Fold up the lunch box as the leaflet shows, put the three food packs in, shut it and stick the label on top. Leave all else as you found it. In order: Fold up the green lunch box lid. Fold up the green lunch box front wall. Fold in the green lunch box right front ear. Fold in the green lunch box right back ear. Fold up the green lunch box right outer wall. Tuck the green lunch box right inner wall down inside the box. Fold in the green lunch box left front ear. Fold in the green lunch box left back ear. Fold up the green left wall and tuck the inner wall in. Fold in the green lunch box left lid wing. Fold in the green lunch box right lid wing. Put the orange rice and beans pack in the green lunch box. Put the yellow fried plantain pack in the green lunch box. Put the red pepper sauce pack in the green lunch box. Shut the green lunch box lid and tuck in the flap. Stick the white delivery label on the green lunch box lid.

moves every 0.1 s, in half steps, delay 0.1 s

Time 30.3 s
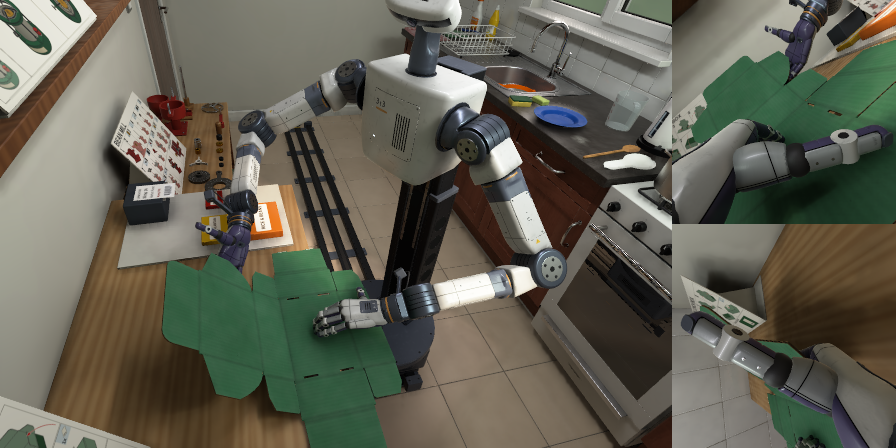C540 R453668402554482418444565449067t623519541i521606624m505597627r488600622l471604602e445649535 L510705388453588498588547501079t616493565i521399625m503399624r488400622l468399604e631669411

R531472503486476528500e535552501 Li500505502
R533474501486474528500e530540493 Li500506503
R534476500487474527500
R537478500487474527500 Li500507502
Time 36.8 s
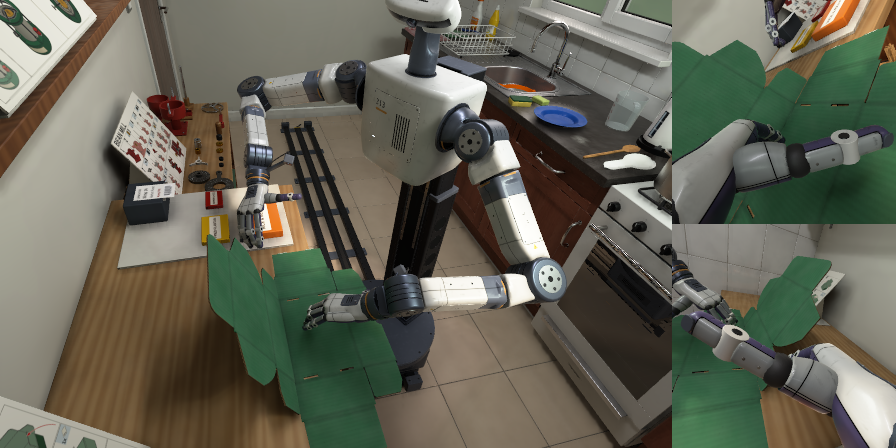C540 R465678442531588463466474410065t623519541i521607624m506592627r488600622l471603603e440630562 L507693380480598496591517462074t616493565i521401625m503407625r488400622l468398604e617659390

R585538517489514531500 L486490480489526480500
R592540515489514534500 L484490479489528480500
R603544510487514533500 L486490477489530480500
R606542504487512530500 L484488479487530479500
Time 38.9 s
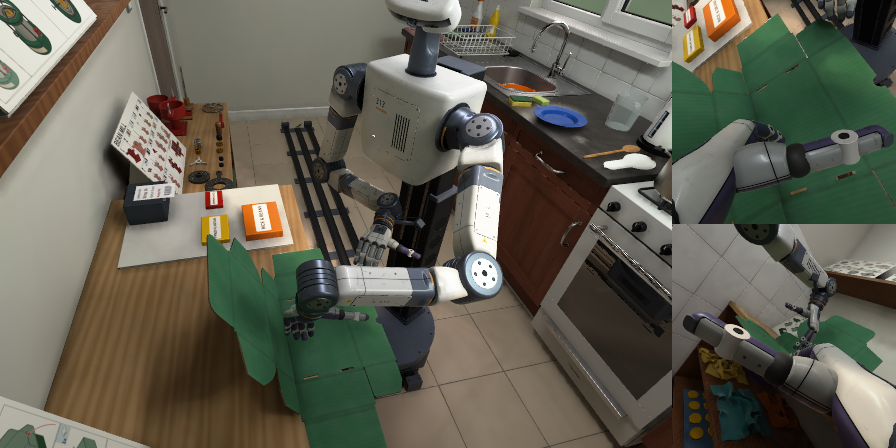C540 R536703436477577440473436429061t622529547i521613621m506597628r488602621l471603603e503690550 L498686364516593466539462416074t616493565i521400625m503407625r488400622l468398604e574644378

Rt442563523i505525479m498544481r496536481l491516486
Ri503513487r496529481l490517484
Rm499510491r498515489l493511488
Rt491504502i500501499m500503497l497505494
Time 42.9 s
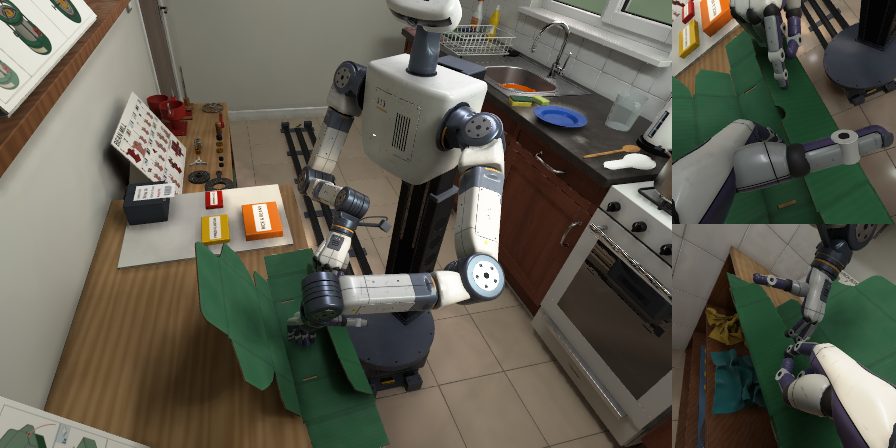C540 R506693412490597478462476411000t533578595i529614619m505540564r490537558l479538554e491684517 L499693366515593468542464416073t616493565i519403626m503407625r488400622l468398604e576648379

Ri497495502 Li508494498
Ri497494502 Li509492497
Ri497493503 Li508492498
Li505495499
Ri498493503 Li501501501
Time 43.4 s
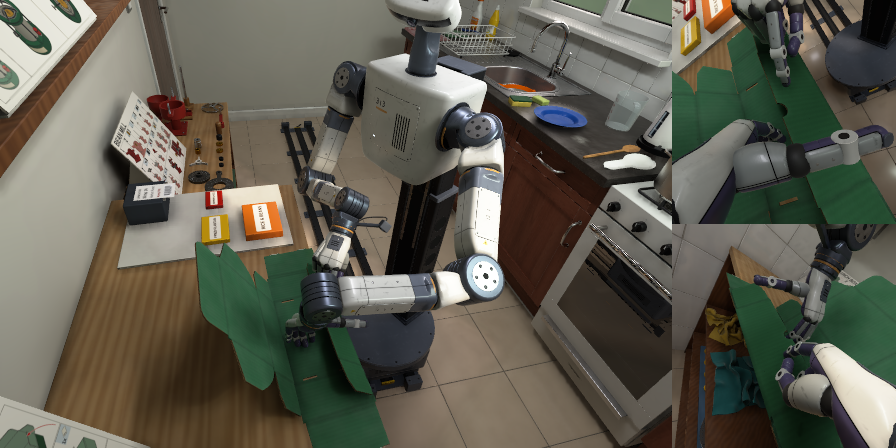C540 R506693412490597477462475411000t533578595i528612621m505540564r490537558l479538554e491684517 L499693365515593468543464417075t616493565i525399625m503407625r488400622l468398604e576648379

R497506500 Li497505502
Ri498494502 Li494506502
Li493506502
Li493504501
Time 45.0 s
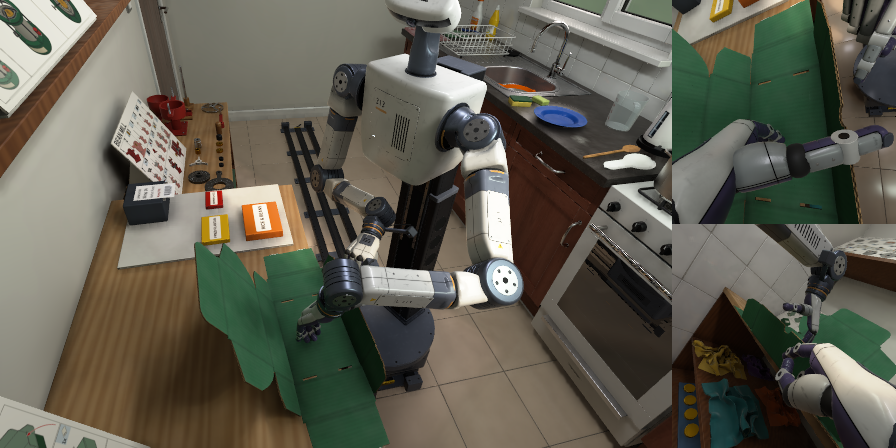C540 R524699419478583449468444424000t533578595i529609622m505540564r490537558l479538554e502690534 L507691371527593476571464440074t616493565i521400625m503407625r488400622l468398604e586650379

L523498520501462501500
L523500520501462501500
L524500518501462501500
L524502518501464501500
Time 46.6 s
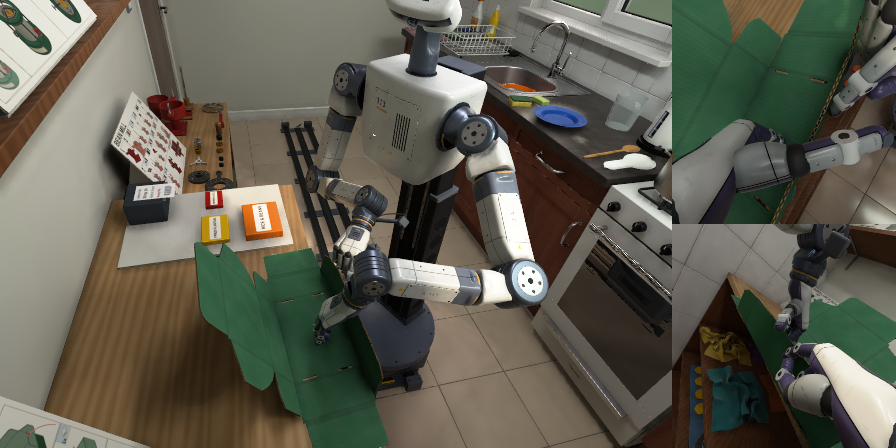C540 R518693419483591461465458417000t533578595i529609622m505540564r490537558l478538554e497688527 L515694379531595493592468479073t616493565i521403627m503407625r488400622l468398604e601654382

R497504494
hold
hold
Rl500500501
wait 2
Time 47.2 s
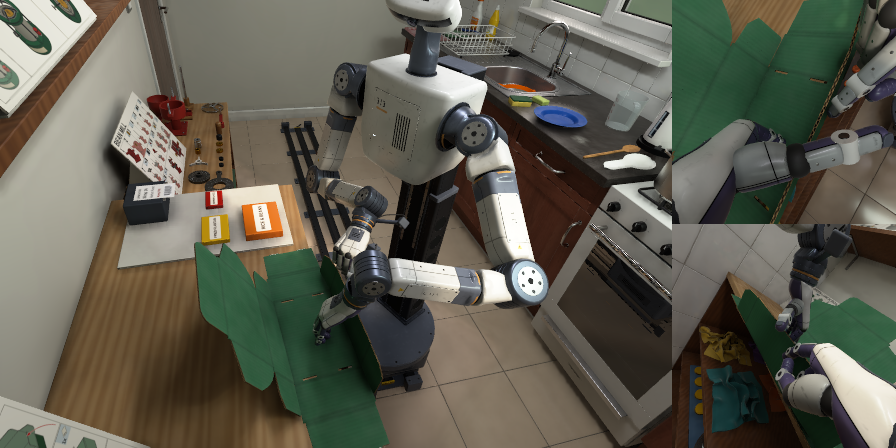C540 R518693418483591461465458417000t533578595i529609622m505540564r490537558l478538554e498688527 L515694379531595493592468479073t616493565i521403627m503407625r488400622l468398604e601654382

Lt491507515
hold
Lt491507514i500493498
Lt490505513
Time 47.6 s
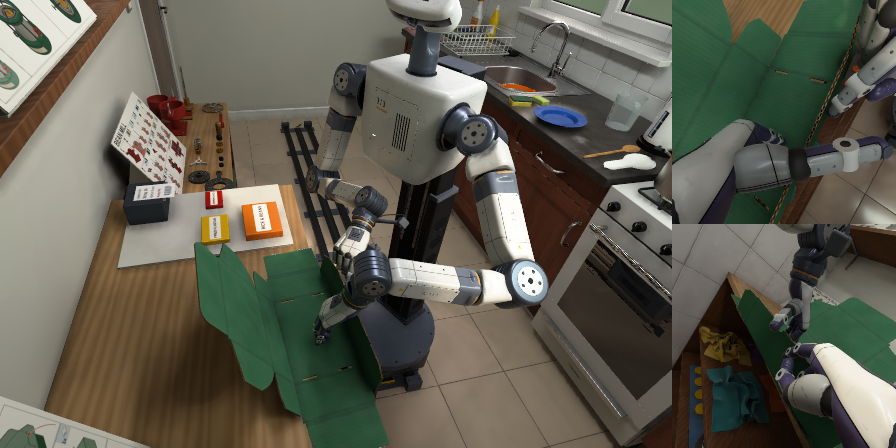C540 R518693418483591461465458417000t533578595i529609622m505540564r490537558l478538555e498688527 L515694379531595493592468479078t609498576i521403627m503407625r488400622l468398604e601654382

Lt490505512
Lt489505512
Lt488505511
Lt488504511
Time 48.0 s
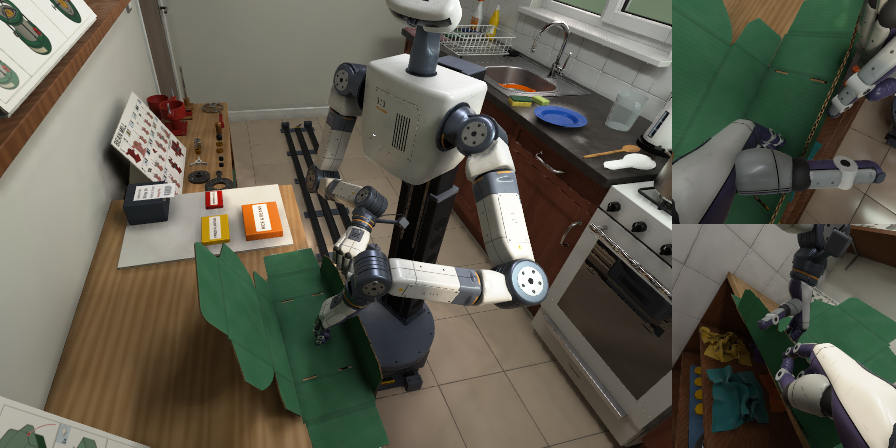C540 R518693418483591461465458417000t533578595i529609622m505540564r490537558l478538555e498688527 L515694379531595493592468479085t596505592i521403627m503407625r488400622l468399604e601654382

Lt487504510
Lt486503510
Lt485503509
Lt484503509
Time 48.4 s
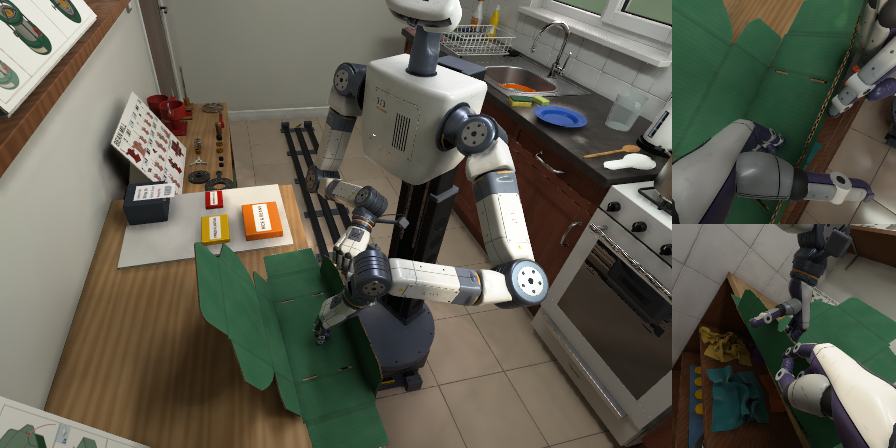C540 R518693418483591461465458417000t533578595i529609622m505540564r490537558l478538555e498688527 L515694379531595493592468479089t582509604i521403627m503407625r488400622l469400605e601654382

Lt484503508
R497506514499494501500 Lt483502507
R499512541496482504500l500500499 Lt484501506
R499520564493472507500 Lt483501506
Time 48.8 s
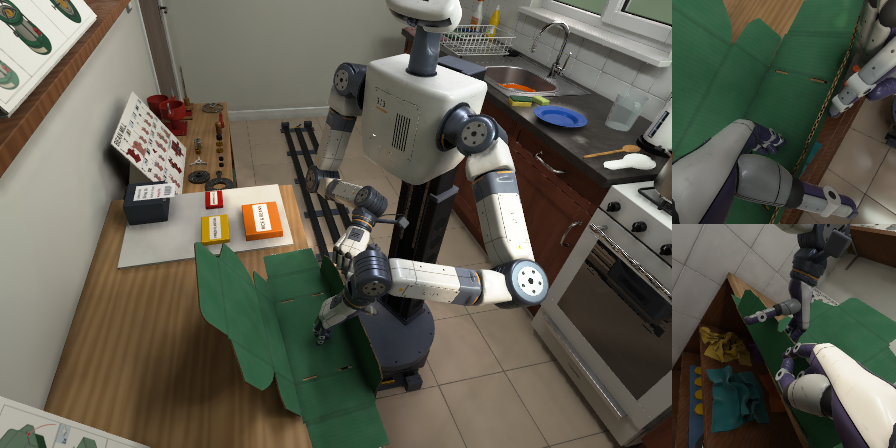C540 R518693419483590461466457416000t533578595i529610622m505540564r490537558l478538555e497688528 L515694379531595493593468479093t562513614i521403627m503407625r488400622l469400605e601654382

R497518568493470513500e435480585 Lt479500505i499493498
R496518564496470516500l500500501 Lt480500504i498493498
R495516559496472518500l500500501
R496514547497478514500 Lt494500501i499493498
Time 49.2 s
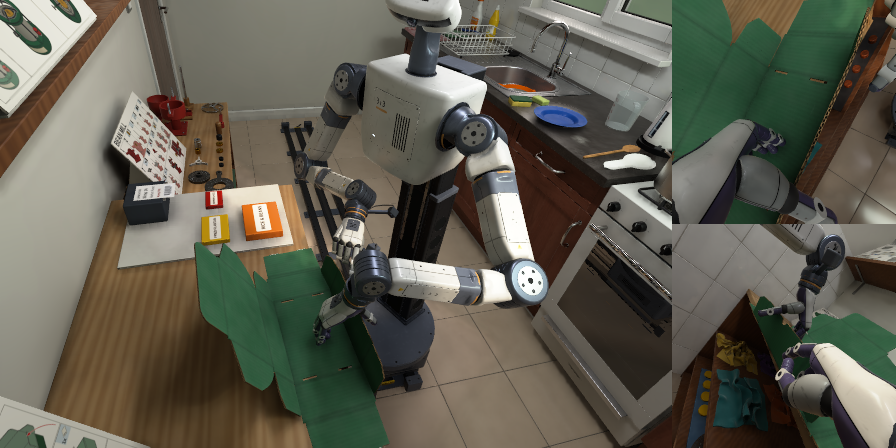C540 R518697434484587453490451413000t533578595i529609622m505540564r490537558l478538554e482683549 L515694379531595493592468479094t536514622i520403627m503407625r488400622l469400605e601654382

R497508523 Lt494500501i500493498
R499504504501496501500 Lt490497501
Lt489495501i501493498
Lt493495501i502493498
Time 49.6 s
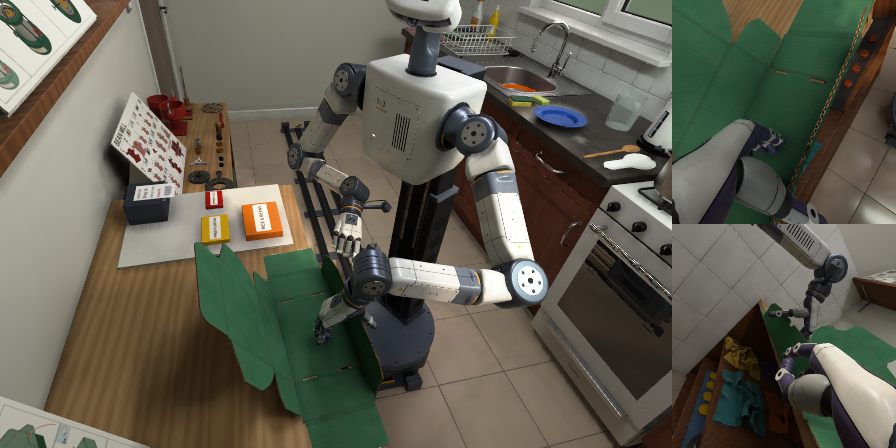C540 R517698439483585451499450414000t533578595i529609622m505540564r490537558l478538555e480682553 L515694379531595493592468479095t529515622i520403627m503407625r488400622l469400605e601654382

hold
R497500486500504497500 Lt499504499i500493498l503496497
R496496453501510490500 Lt504503499
R493492422503516483500 Lt504496501i498493498
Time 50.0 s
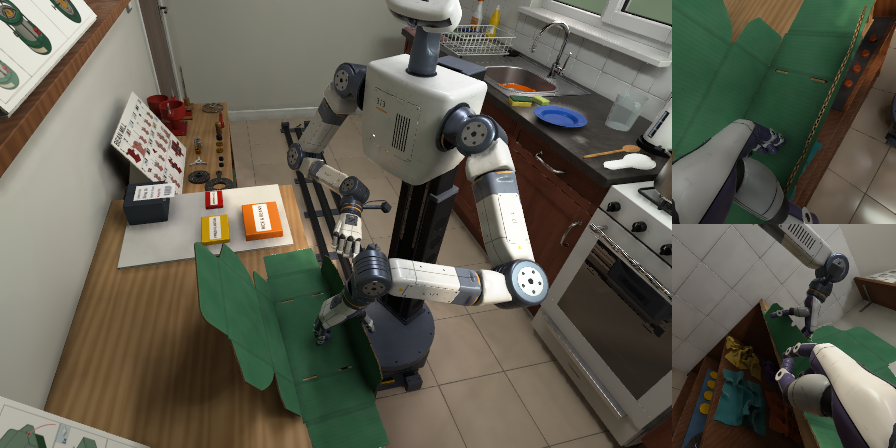C540 R517698437483586451497450413000t533578595i529609622m505540564r490537558l478538555e482683549 L515694379531595493593468479092t522512623i521403627m503407625r488400622l471400604e601654382

R491488407503520480500e531520407 Lt500495501
R491488412503522483500e532514411 Lt493495502
R493488436504518490500 Lt489494502
R491488458506516494500 Lt487494502
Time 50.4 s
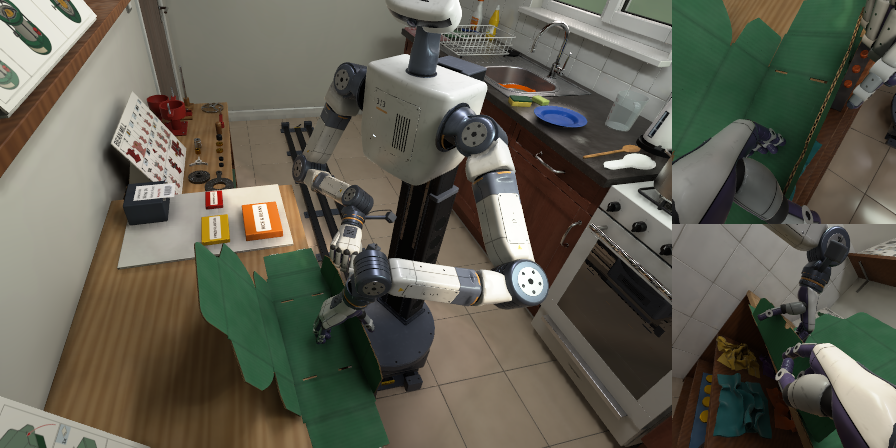C540 R516696422487588454481453414000t533578595i529609622m505540564r490537558l478538555e486686535 L515694379531595493592468479089t523509624i521403627m503407625r488400622l473399604e601654382

R490488468507514496500 Lt489501499
R491490472506512497500 Lt492505498
R494494480l501500500 Li500493498
R496498490 Lt498504499
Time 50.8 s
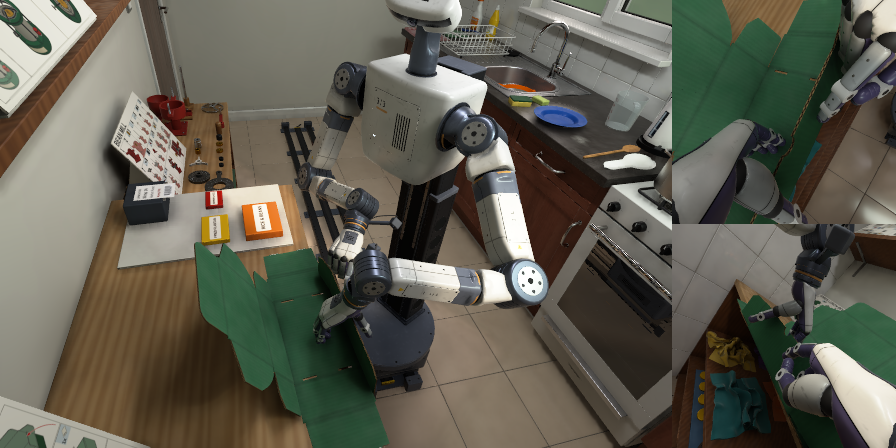C540 R515694415486590459471457415000t533578595i529609622m505540564r490537558l478537555e491686526 L515694379531595493592468479087t509507624i520403627m503407625r488400622l473399604e601654382

Li501493498
hold
hold
R494508523499492501500
R492516557496480504500
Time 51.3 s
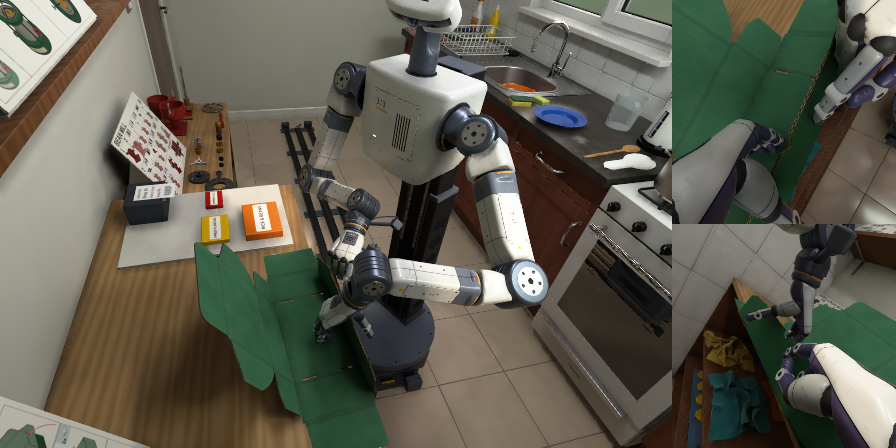C540 R515693414486590459470457415000t533578595i529610622m505540564r490537558l479537554e491686526 L515694379531595493593468479091t507511623i521403627m503407625r488400622l473399604e601654382

R489520579494472509500 Li499493498
R488518583493470513500l499500500 Li498493498
R488518581494470517500e437464595 Li498493498
R488518575496472518500e441458588 Li498493498
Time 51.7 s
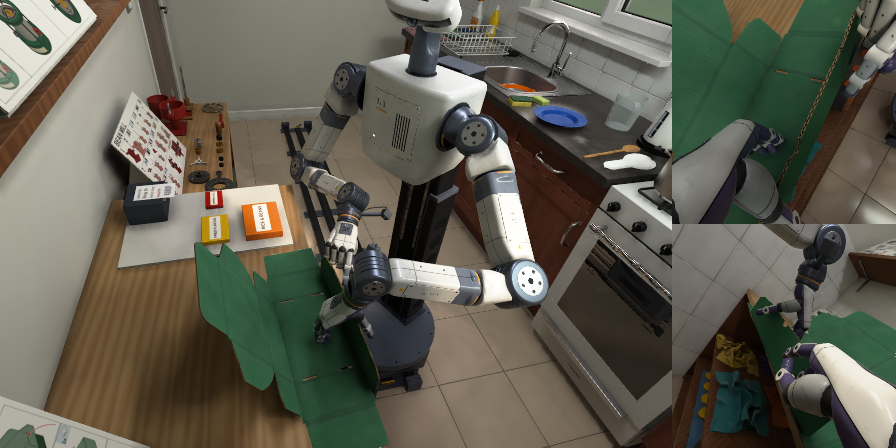C540 R513696428487588454487452413000t533578595i529610622m505540564r490537558l478537554e482684542 L515694379531595493593468479091t507511622i521403627m503407625r488400622l473399604e601654382

R489512554499480513500
Rl501500500 Lt501500500
R499502501500498500500 Lt501499500
Lt502498500i500493498
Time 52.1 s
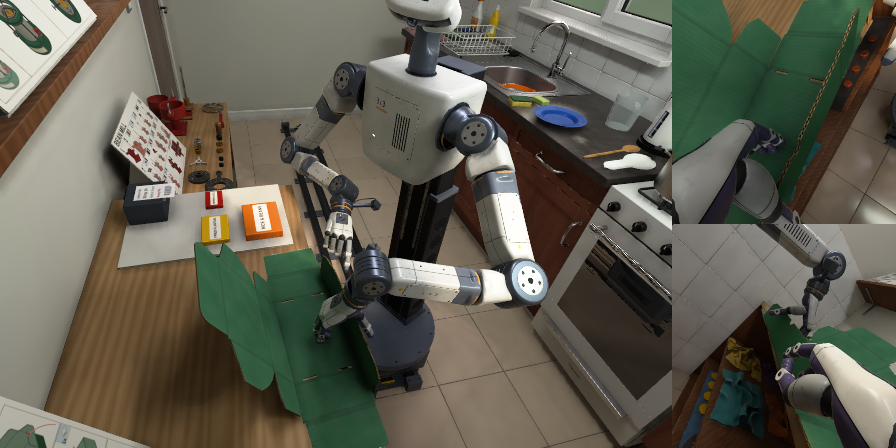C540 R512698439486586450504450413000t533578595i529610622m505540564r490537558l478537554e474677555 L515694379531595493592468479091t507511622i520403627m503407625r488400622l472399604e601654382

Lt500499500i501493498
Lt499501500
R497502497 Li501493498
Lt501491502
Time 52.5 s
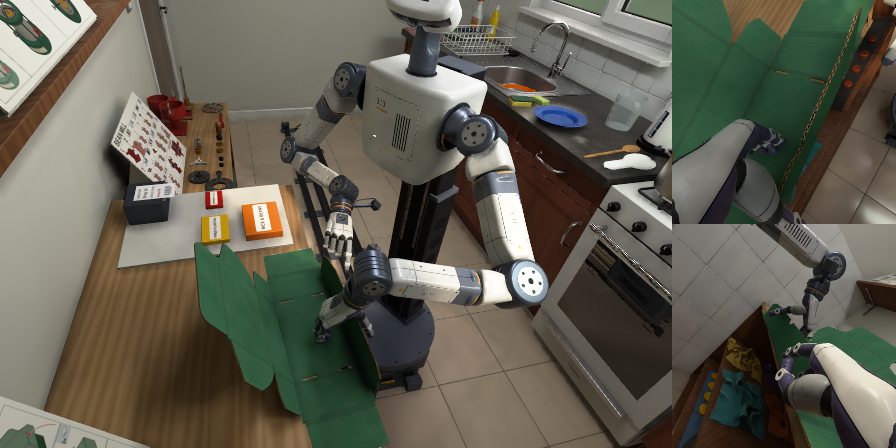C540 R512698439486585450504450413000t533578595i529610622m505540564r490537558l478537554e474677555 L515694379531595493592468479091t508511622i521403627m503407625r488400622l472399604e601654382

Lt503481502
hold
hold
Lt501493500i499493498
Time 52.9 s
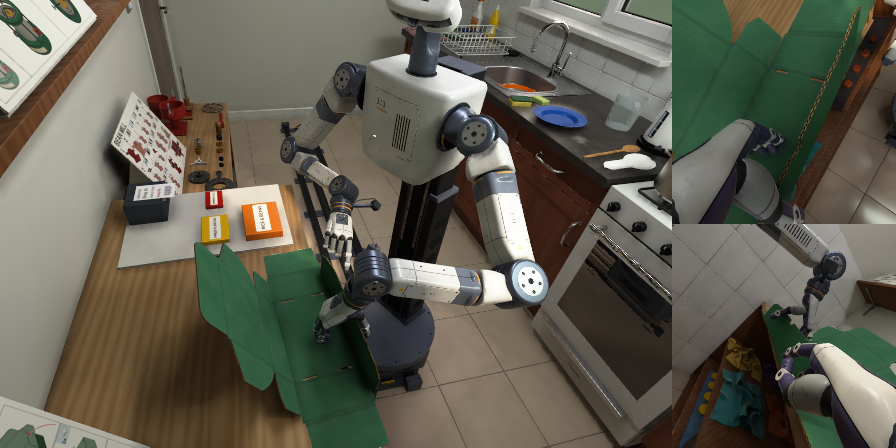C540 R512698439486585450504450413000t533578595i529610622m505540564r490537558l478537554e474677555 L515694379531595493593468479075t511495624i521403627m503407625r488400622l472398604e601654382

Lt501492500
Lt502490499i498493498
hold
hold
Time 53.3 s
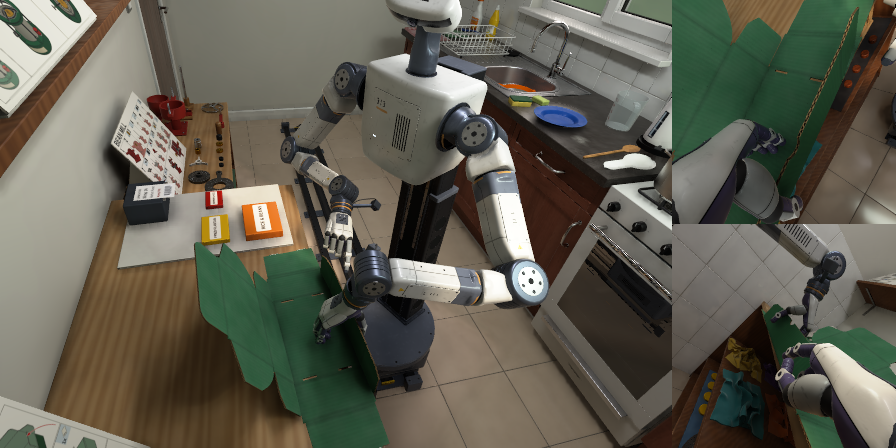C540 R512698439486585450504450413000t533578595i529610622m505540564r490537558l478537554e474677555 L515694379531595493593468479066t513485624i521403627m503407625r488400622l472398604e602654382

hold
hold
R460502514500490506500
R427502526500482508500
R410502517499482507500 Li501493498
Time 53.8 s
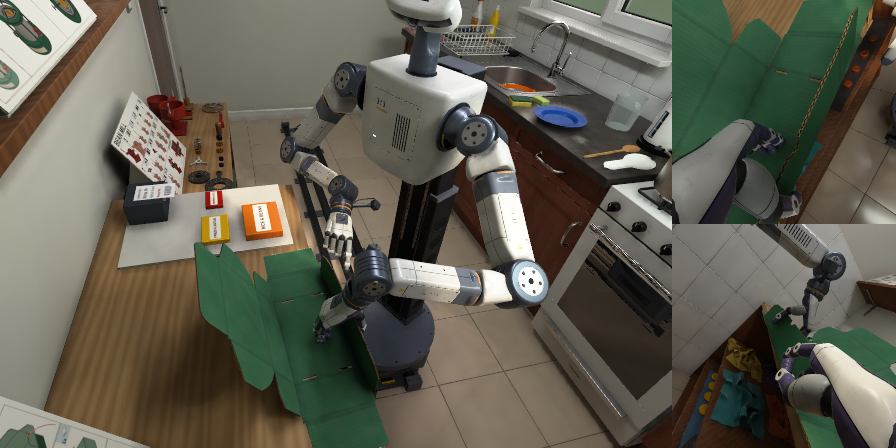C540 R507698441485585450509450414000t533578595i529610622m505540564r490537558l478537554e467672559 L515694379531595493593469479065t513484623i521402627m503407625r488400622l472398603e601654382

R421504495499488501500
R432504475500488500500 Li501493498
R439502462501486499500
R446500449500484500500
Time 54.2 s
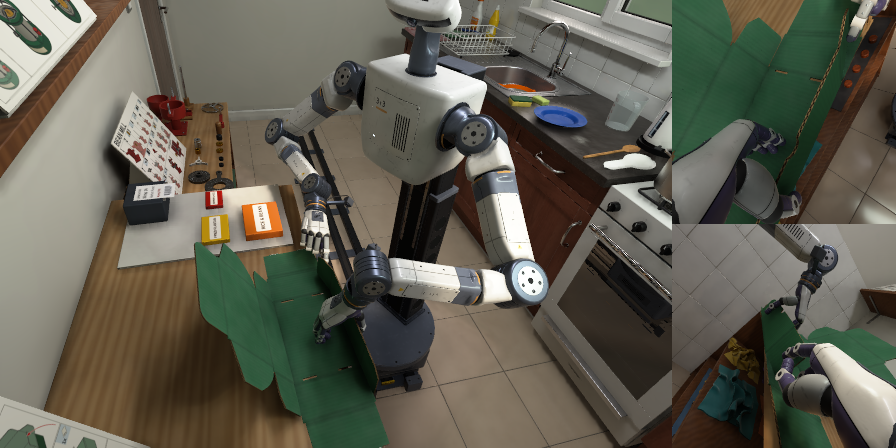C540 R494698440489584448517450415000t533578595i529610622m505540564r490537558l478537554e459664561 L515694379531595493593468479064t513484623i521403627m503407625r488400622l472398603e601654382

R456500439500484500500
R472500432500482500500
R486500429501480499500i498501499
R503500429501476499500 Li499493498
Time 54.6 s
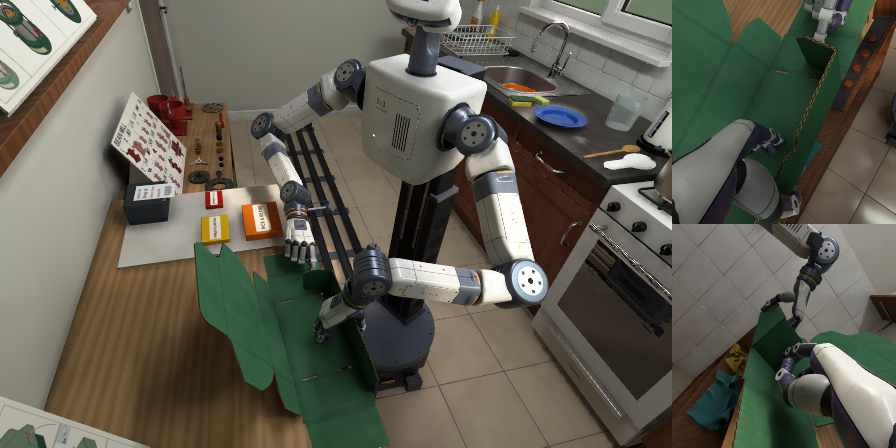C540 R486698429495584447527450418000t533578595i529609622m505540564r490537558l478537554e450656550 L515694379531595493592468479064t513484623i521403627m503407625r488400622l472397603e601654382

R517502432501474499500
R532504439500472500500
R539504449501472501500i500501500
R530504467501480501500 Li499493498
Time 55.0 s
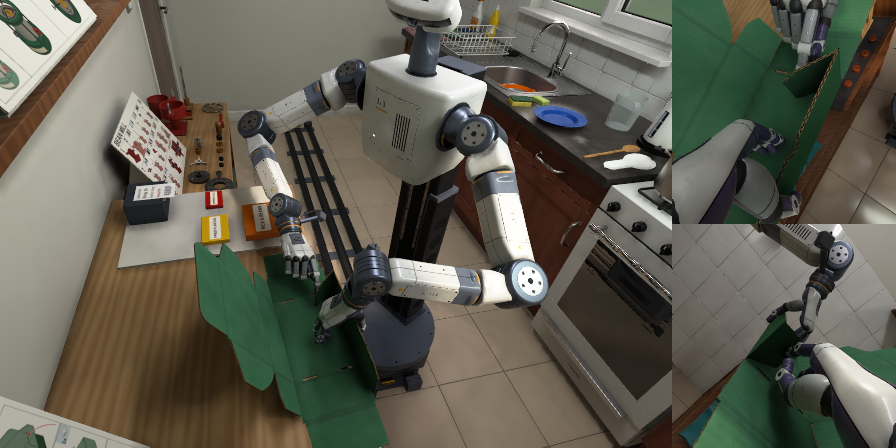C540 R489698416505584447541450424000t533578595i528609621m505540564r490537558l478537554e444647531 L515694379531595493592468479064t513484623i521403627m503407625r488400622l472397603e601654382

Ri501501500
Ri501502500
hold
Ri502502500
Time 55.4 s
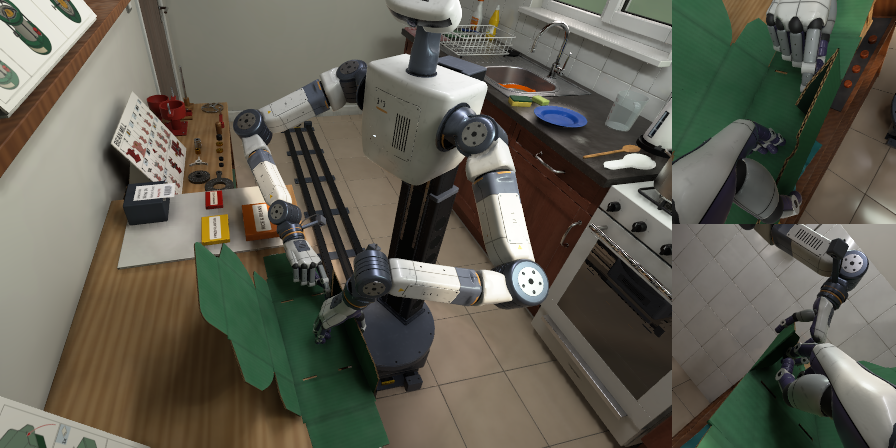C540 R493699412509585448548451428000t533578595i528610621m505540564r490537558l478537554e443642524 L515694379531595493592468479064t513484623i521403627m503407625r488400622l472397603e601654382

Ri502502499
Ri502503499
hold
Ri501502499
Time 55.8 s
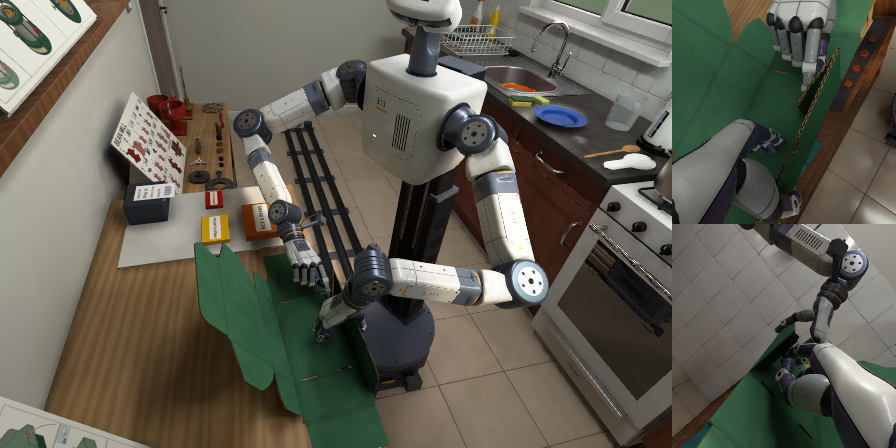C540 R493699412509585448548451428000t533578595i529611621m505540564r490537558l478537554e443642524 L515694379531595493593468479064t513484623i521403627m503407625r488400622l472397603e601654382

hold
hold
R475498537503514494500
R451496575504526490500i500500499
R434496598504534487500
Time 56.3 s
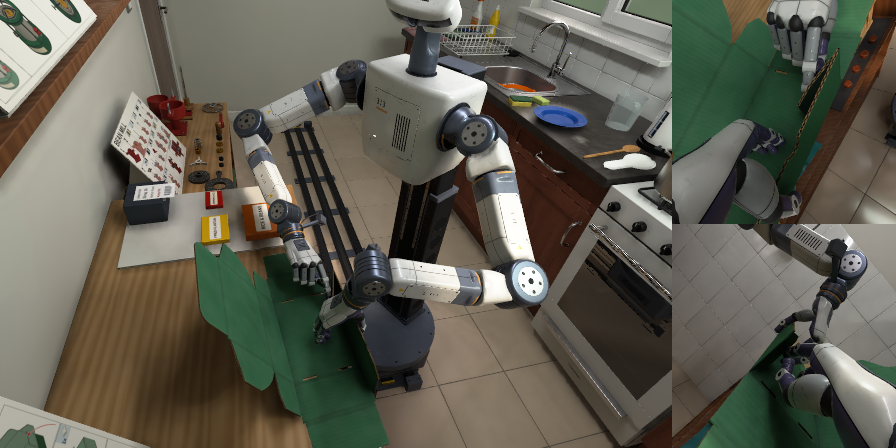C540 R492698414508585448546450426000t533578595i529613621m505540564r490537558l478537554e442643527 L515694379531595493593469479064t513484623i521403627m503407625r488400622l472397603e602654382

R434496592504532487500i499497501
R435500571508530483500e509498596
R439502547513528479500e502484561
R442504521514526474500e494478528
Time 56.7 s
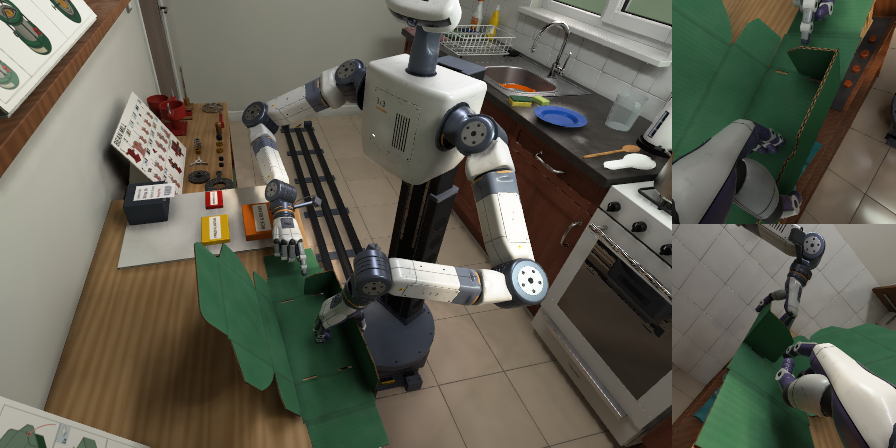C540 R479697433505586450522450416000t533578595i529611621m505540564r490537558l478537554e445647552 L515694379531595493593468479064t513484623i520403627m503407625r488400622l472397603e602654382

R443506509514524472500e489472509 Li501493498
R445508499514522469500
R446508497514520469500 Li502493498
R446508497515520470500
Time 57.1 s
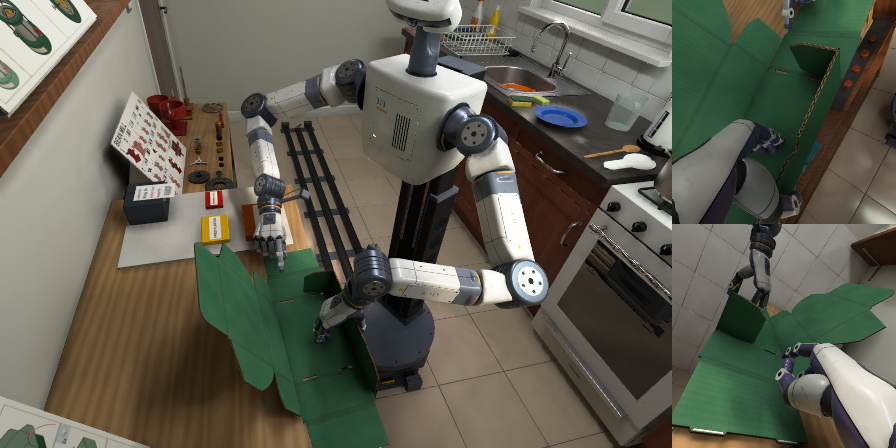C540 R467698437516589457495458410000t533578595i529610621m505540564r490537558l478537554e442640555 L515694379531595493593468479064t513484623i521403627m503407625r488400622l472397603e601654382

R446508497515520470500
R448506496515522470500 Li500493498
R456506490514520472500
R486504466511516480500
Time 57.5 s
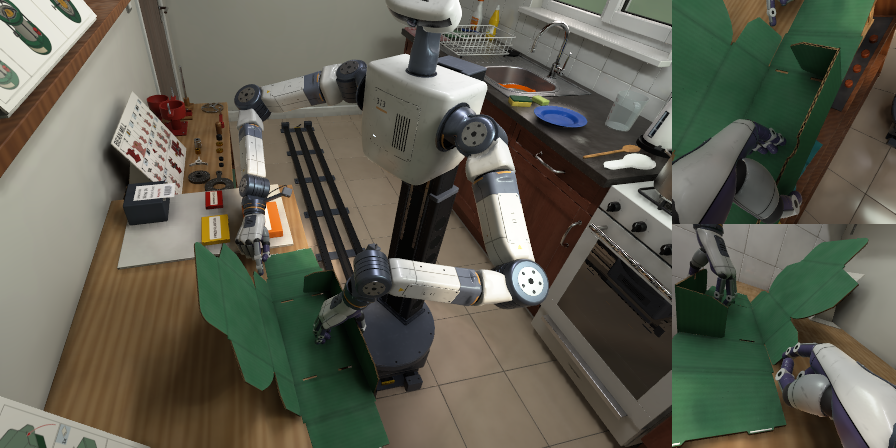C540 R458699437527589463476469408000t533578595i529610621m505540564r490537558l478537554e439633552 L515694379531595493593468479064t513484623i522403627m503407625r488400622l472397603e601654382

R518500445507510490500
R547492459500498497500
R559486486492486500500
R559484494486476506500
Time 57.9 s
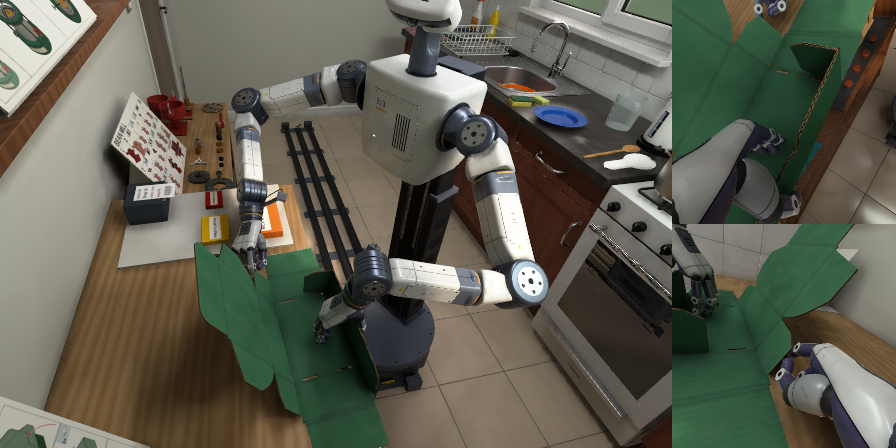C540 R462698430534587465469475408000t533578595i528610621m505540564r490537558l478537554e438635546 L515694379531595493593469479064t513484623i522403627m503407625r488400622l472397603e601654382

R554490483482472513500
R544494462482474521500
R534500449485478527500i502502499
R524504442487486533500i503502499
